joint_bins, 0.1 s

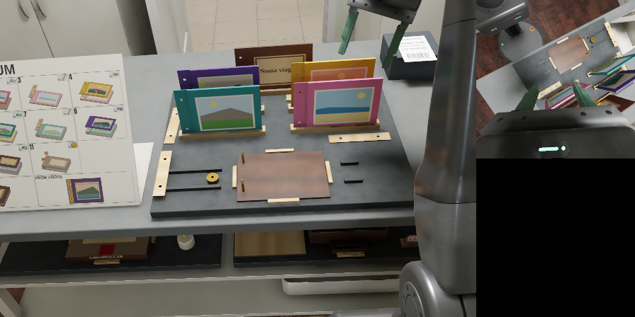R joints -2 30 71 18 92 25, 524 19 1133, -23 30 -93, 44 88 18, 69. Torso joints 497. Base. Camera -198 222 1586, 72 4 -69, -2 -100 -8

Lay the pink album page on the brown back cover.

139 137 122 143 136 138 98 128 128 128 128
